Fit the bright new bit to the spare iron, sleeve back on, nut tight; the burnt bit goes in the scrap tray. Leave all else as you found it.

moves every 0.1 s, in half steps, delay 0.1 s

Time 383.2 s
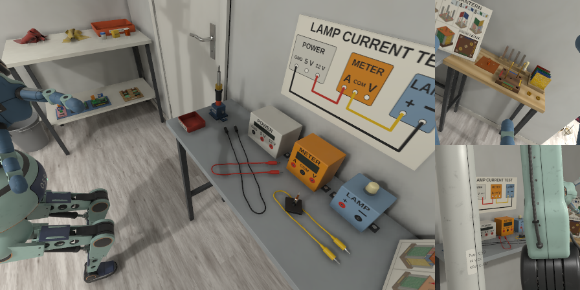C543 R436546301573508432431512428142t500418647i571541647m429541647e331484373

hold
B502498500
B506494500
B512489500
B518483500
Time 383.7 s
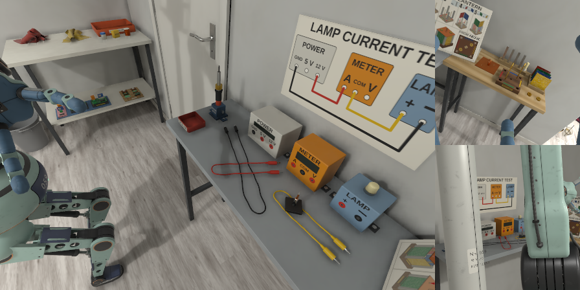C543 R438546301573507432431512428142t500418647i571541647m429541647e332484373

B523478500
B528473500
B532470500
B535467501
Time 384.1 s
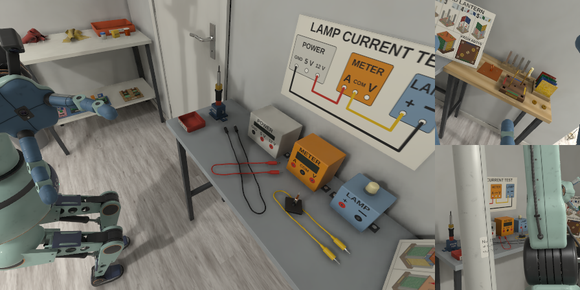C543 R452546296573507432431512428142t500418647i571541647m429541647e344484369

B537465501
B538464500
B538464500
B536465500
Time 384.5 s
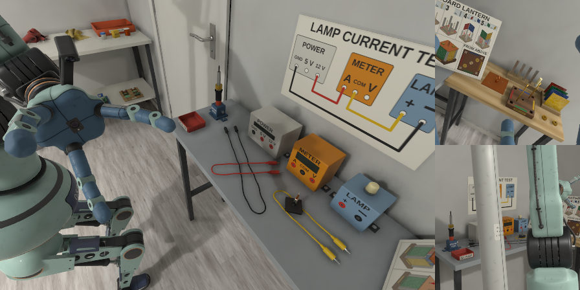C543 R477546289573508432431512428142t500418647i571541647m429541647e371484361

B535467500
B531470500
B528473501
B524477501
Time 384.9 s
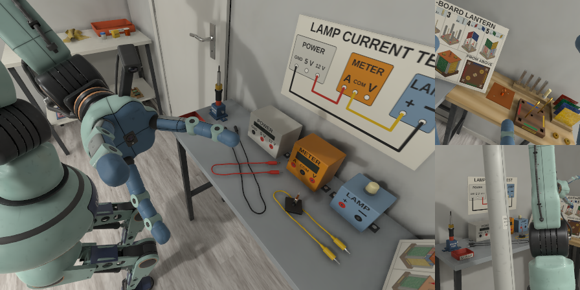C543 R493546284573508432431512428142t500418647i571541647m429541647e385484356

B518483500
B513488500
B507494500
hold
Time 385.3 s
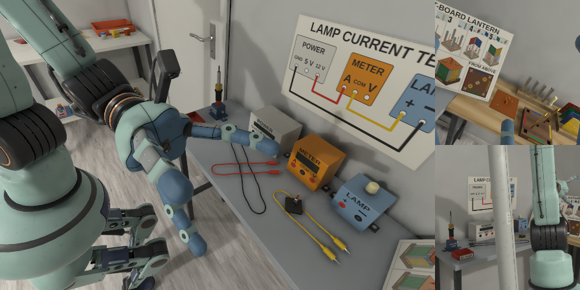C543 R503546281573508432432512428142t500418647i571541647m429541647e397484352

hold
hold
hold
hold
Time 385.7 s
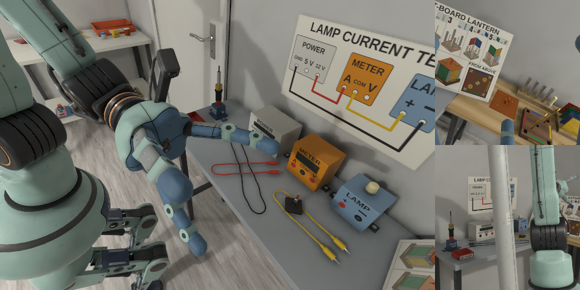C543 R503546281573508432432512428142t500418647i571541647m429541647e397484352

R516508507503492503500t500512500i490494500m510494500
R533518517507484508500
R548526529511478511500t500511500i491495500m509495500
R552530540512474515500t500507499i491495499m509495499
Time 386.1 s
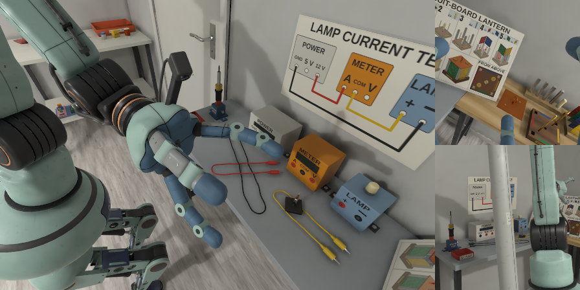C543 R508548284577513438437512424126t500429647i562535647m438535647e398484352

R553528552513470516500t500506500i491495500m509495500
R548526561514470518500t500505500i491495500m509495500
R540522570512470521500t500506500i490494500m510494500
R536516580511470523500t500507500i490494500m510494500
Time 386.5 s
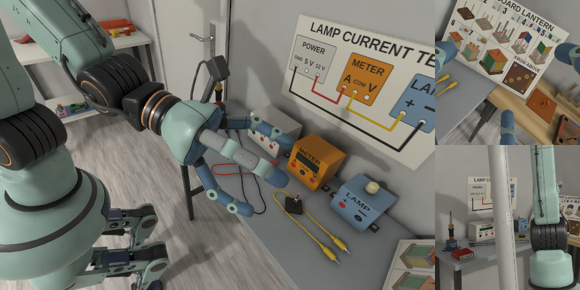C543 R520556298586530460455513412104t500437647i551529647m449529647e401484351

R526512589508472525500t500508500i490494500m510494500
R521508597505472524500t500508500i490494500m510494500
R515504604505474524500t500508500i490494500m510494500
R508502607504476526500t500508500i490494500m510494500
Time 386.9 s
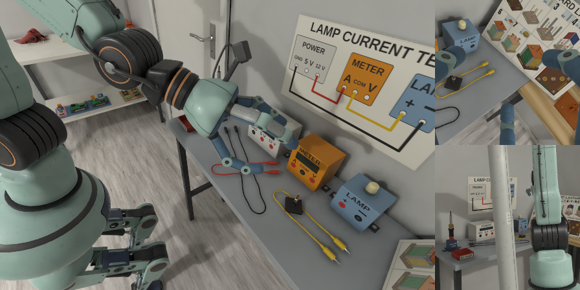C543 R524558316586545477469511406083t500445647i540523647m460523647e399484350

R502500609504476526500t500508500i489494500m511494500
R499496612504476526500t500511500i489494500m511494500
R495494614503476525500t500512500i495497500m505497500
R491492613501476525500t500512500i495497500m505497500
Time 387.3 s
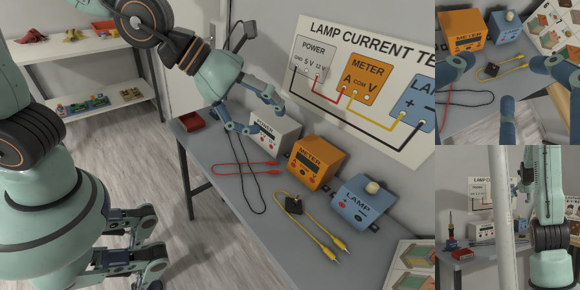C543 R524558338578562492483508402057t500456647i528516647m472516647e395484349

R487492610502476527500t500512500i497498500m503498500
R486492611500476528500t500504499i493496498m507496498
R485492609498474529500t500517494i477487489m523487489
R482490606498474529500t500506499i493496498m507496498
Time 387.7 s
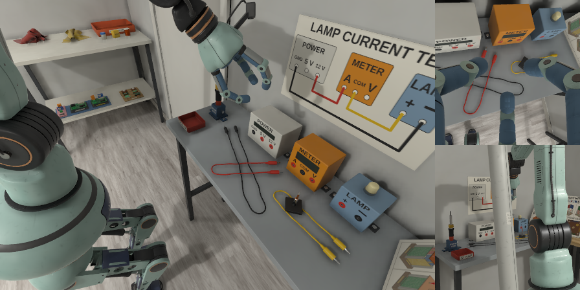C543 R521557362565576503498506400040t500468646i523513646m477513646e397484346

R482490606498474529500t500516495i485491492m515491492
R479490605498476527500t500495503i512507505m488507505
R479492605496476527500
R476492604494474528500
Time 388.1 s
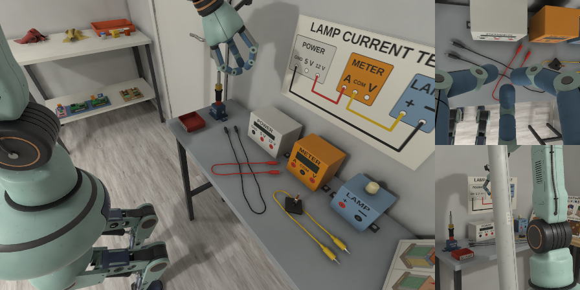C543 R516555384547588511515504401020t500478644i514508643m486508643e405484346

R477492601492474529500
R476492604491474527500
R477496606491476527500
R475498606489476526500
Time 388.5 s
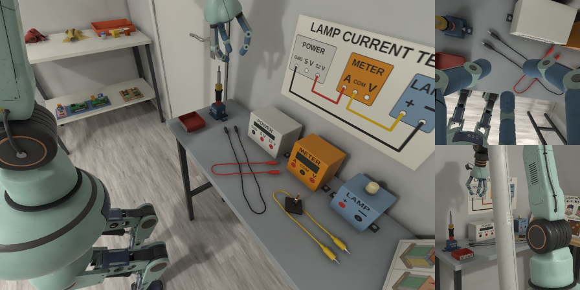C543 R510554406526596511532502405039t500472647i523513646m477513646e418487352

R475502606489476526500
R478508603488478524500
R483516595489482521500
R487526582490484519500
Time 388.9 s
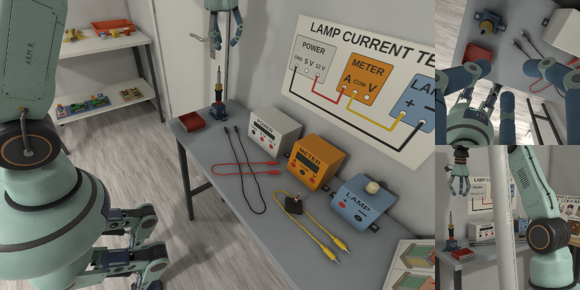C543 R505554428507600504548500412039t500472647i524514646m476513646e432496367

R494536550494490511500
R498538516
R499524498
hold
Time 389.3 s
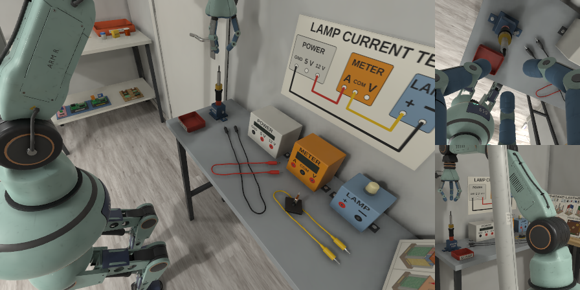C543 R503562437500600500553500415039t500472647i524514646m476513646e440504377

hold
hold
R498524501
R497548503
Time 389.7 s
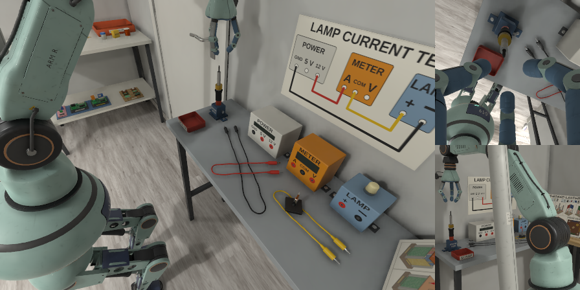C543 R503563437500600500553500415039t500472647i524514646m476513646e439504377

R497562503
R497568503501498502500
R497572503
R499574503
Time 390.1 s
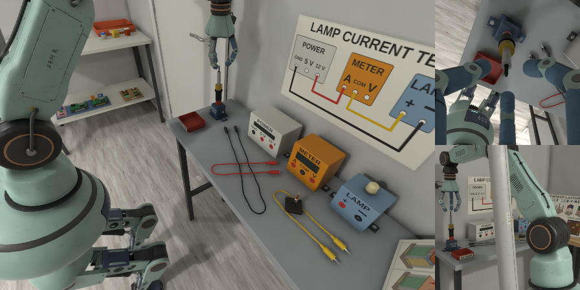C543 R502579438499600500553501415039t500472647i524514646m476513646e440505377

R500572500
R500568500
R500558500
R500544500
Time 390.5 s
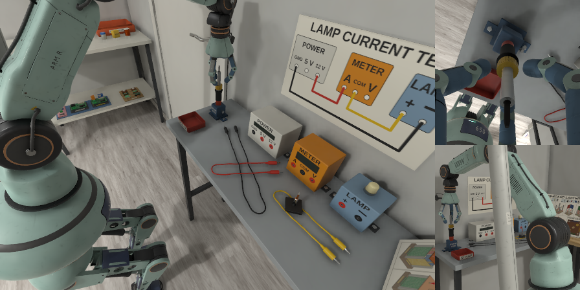C543 R502592438499600500553501415039t500472647i524514646m476513646e441506379

R500524500
hold
hold
hold
hold
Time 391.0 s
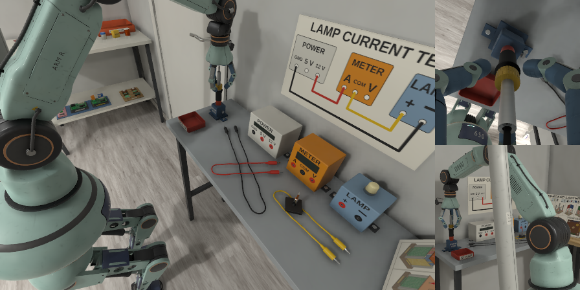C543 R502596438499600500553501415039t500472647i524514646m476514646e442507379

Rt500505500i496498500m504498500
hold
Rt500505500
Rt500505500i496498500m504498500
Rt500505500i497498500
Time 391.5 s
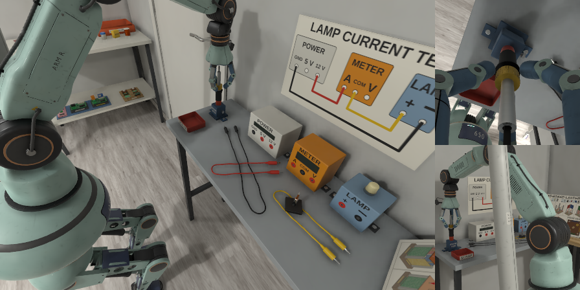C543 R502596438499600500553501415029t500478647i520511646m480511646e442507379

Rt500505500i497498500m503498500
Rt500505500i496498500m504498500
Rt500500499i496498500m499500500
Rt500503499i497498499m503498499
Rt500509496i490494495m511493495
Rt500513494i487492492m515491492
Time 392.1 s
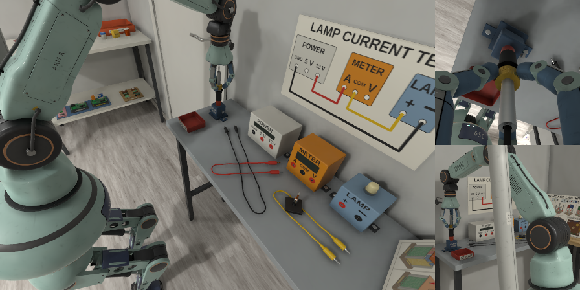C543 R502596438499600500553501415022t500482647i516509646m483510646e442507379

hold
R500500500500492500500
R500500500500456500500t500511495i487493493m514492493
R502498499499418498500m515492492
R502498499501398497500t500512495i486493493
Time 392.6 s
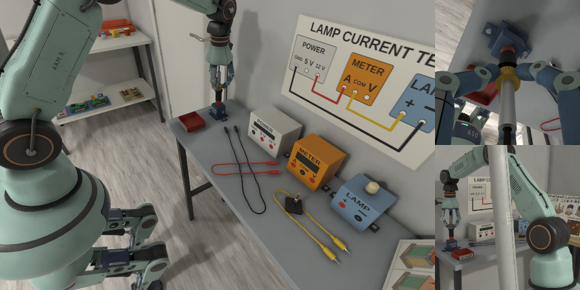C543 R502596438499600500571501429021t500482646i516509646m483509646e442507380

R500500500502396499500t500514494i485492492m517491491
R502500499500396500500t500515493i483491490m519490489
R502500499499396498500t500516492i482490489m520490488
R502498499499396498500m520490489
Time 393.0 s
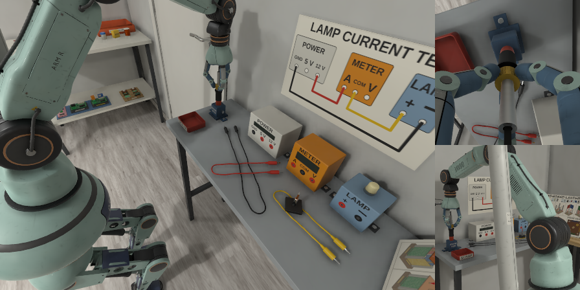C543 R502596438499600501600501499020t500482646i515509646m483509646e442507379

R502498499500394500500
R502500499500394500500
R502498499499396498500
R503498501499394498500
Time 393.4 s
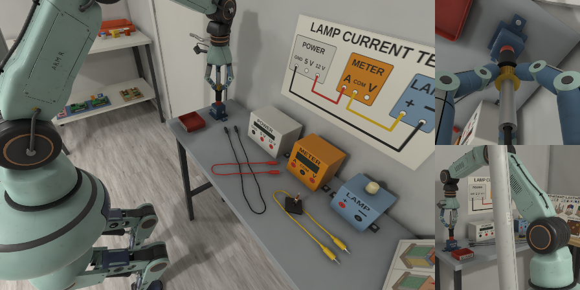C543 R502596438499600501578500563020t500482646i516508646m484509646e442507379

R503500501500394500500
R503498501500396500500
R503498501501396497500
R503500501501394497500
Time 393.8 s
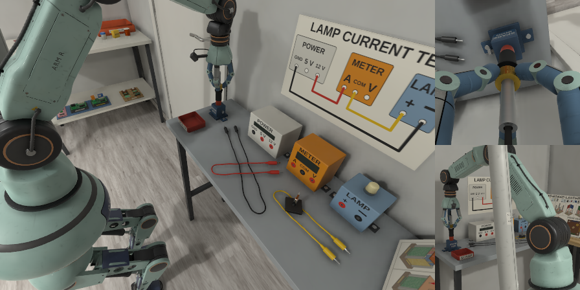C543 R502596437499600500511500599020t500482646i516508646m484509646e442507379

R501498502500394500500
R501498502500396500500m517489489
R501500502500396500500
R501498502501394497500
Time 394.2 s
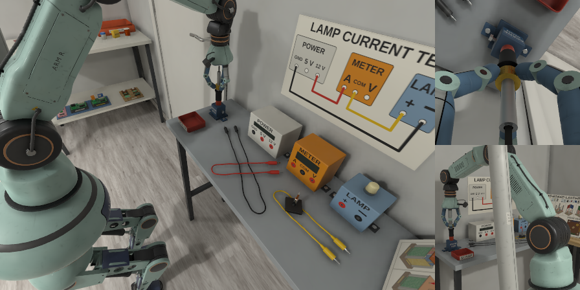C543 R502596437499600500438499578020t500483646i516508646m485510646e442507379

R501498502501394497500
R501498502500396500500
R501498502500394500500i480491489m517488489
R501498502500396500500
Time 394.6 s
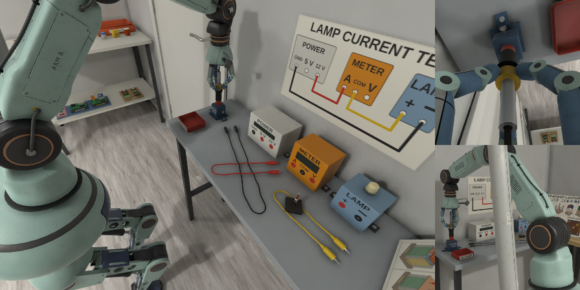C543 R502596438499600500401499510020t500483646i516509646m484510646e442507379

R500498500501402497500
R500500500502438499500
R500500500500476500500
hold
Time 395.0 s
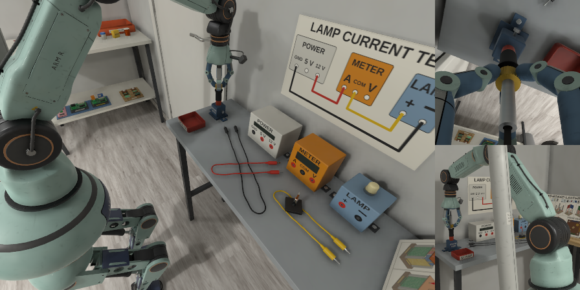C543 R502596438499600501415500447020t500483646i516509646m483509646e442507379

hold
R498498501500508500500t500508496i490495495m510494495
R498498501500518500500t500501500i499500500m501500500
R500500500500552500500t500498500i502501500m498501500
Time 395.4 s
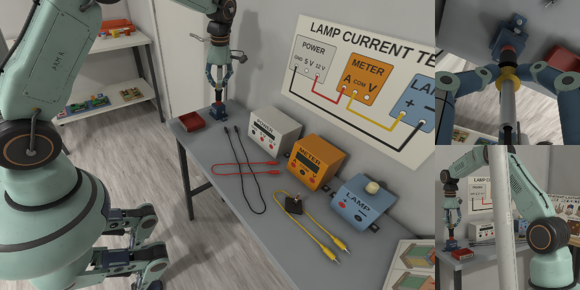C543 R502596438500600500414500448020t500483646i516510646m483509646e442507379

R500500500500586500500t500496500i503502500m496501500
R500500500501602502500t500493500i505504500m494502500
R500500500501606502500t500493500i506504500m494503500
R500500500500608500500i504502500m497502500
